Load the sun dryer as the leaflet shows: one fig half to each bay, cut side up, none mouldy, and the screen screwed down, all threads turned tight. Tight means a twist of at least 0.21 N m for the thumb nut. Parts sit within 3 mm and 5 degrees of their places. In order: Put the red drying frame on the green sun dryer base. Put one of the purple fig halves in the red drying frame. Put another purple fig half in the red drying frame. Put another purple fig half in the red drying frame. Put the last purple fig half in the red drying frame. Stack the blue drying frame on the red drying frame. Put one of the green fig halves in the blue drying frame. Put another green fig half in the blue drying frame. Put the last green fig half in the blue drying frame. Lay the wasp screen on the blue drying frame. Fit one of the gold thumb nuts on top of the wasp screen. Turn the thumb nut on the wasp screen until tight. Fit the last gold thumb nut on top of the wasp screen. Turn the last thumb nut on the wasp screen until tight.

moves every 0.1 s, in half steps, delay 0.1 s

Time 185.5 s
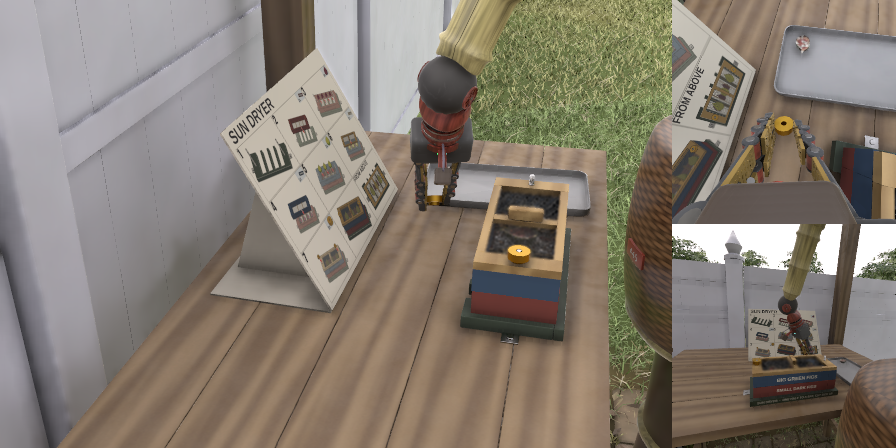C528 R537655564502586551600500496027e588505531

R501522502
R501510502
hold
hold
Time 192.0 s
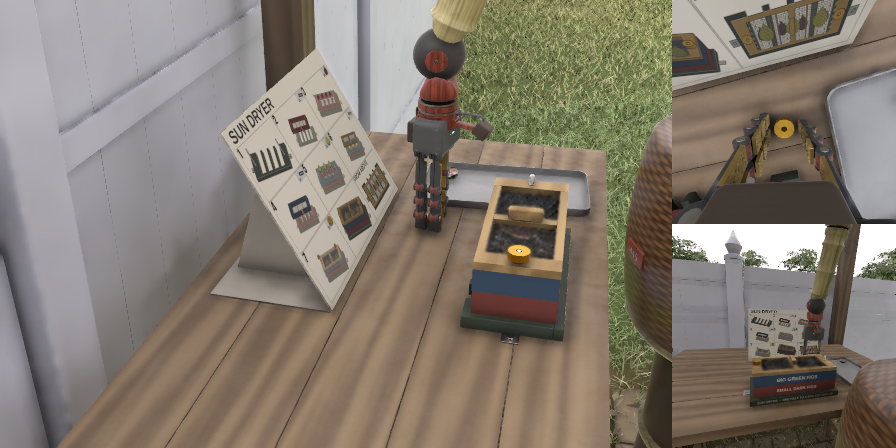C528 R538662565500600500548500588044e584500554

hold
hold
hold
hold
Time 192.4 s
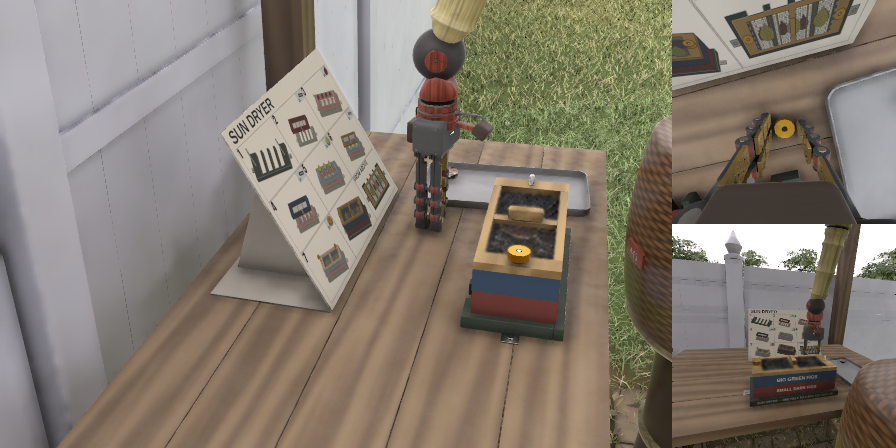C528 R538662565500600500548500588032e584500554

hold
hold
R502496501500500500492
hold
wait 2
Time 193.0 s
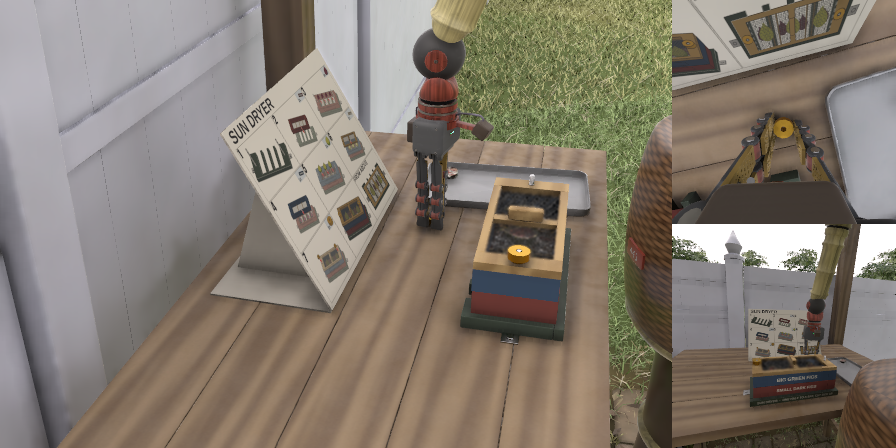C528 R538662565501600500548500588028e584500554

R502498499
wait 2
R502474499500498500500
R502450499500490500500
R504430495499464502500
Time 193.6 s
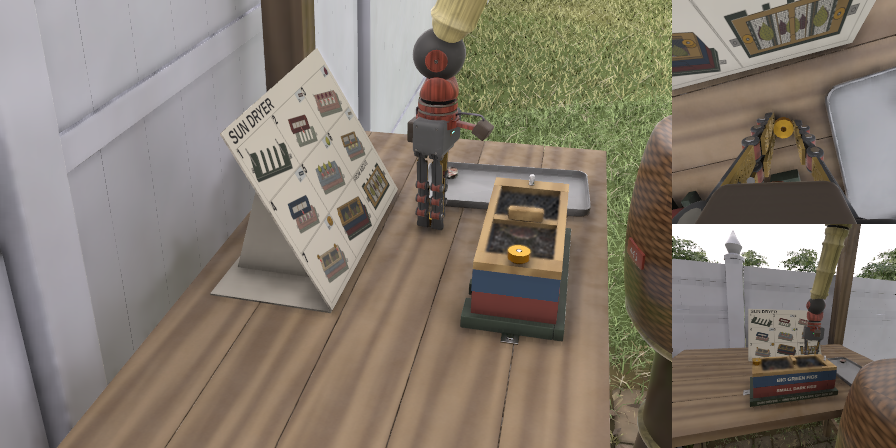C528 R538660565500600500547500588028e587497553

R507428489500438500500
R507432483500420500500
R510438480500416500500
R514446479500414500500
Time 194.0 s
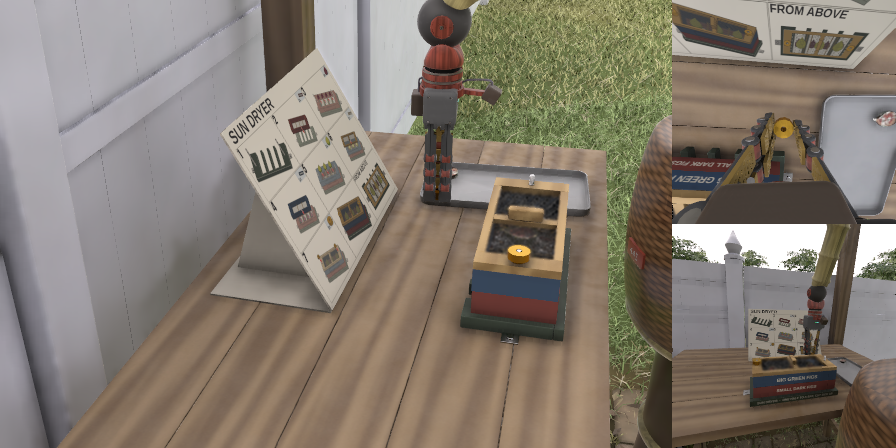C528 R539646563500600500504500600028e596488549

R524450480501414498500
R530458481501414498500
R536462481498414499500
R538468482498414499500
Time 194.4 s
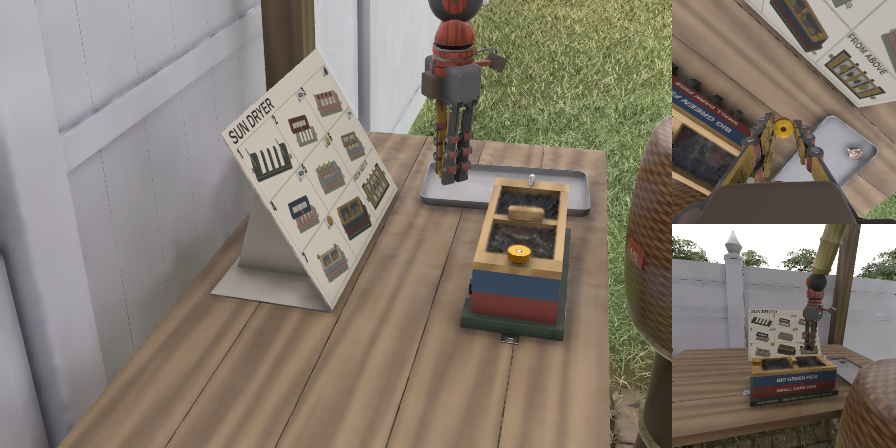C528 R544637559500600501445499584028e605481546

R542470485500414500500
R542472485500414500500
R542474485500414500500
R544476485501414498500
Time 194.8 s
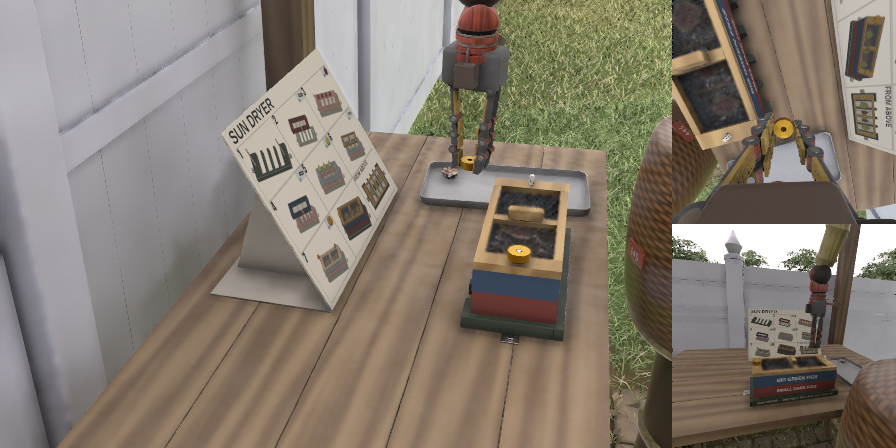C528 R552631555499600501407499536028e614476543

R546476484499414498500
R548476484499414498500
R550476485500414500500
R554476486500414500500
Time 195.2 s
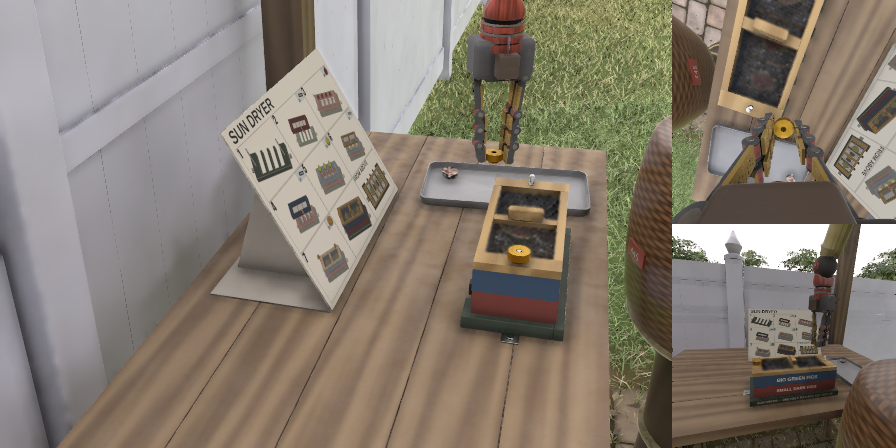C528 R561627552500600501403500476028e624473541

R557476482498416499500
R559482481499418498500
R557490481501424498500
R543506487500446500500
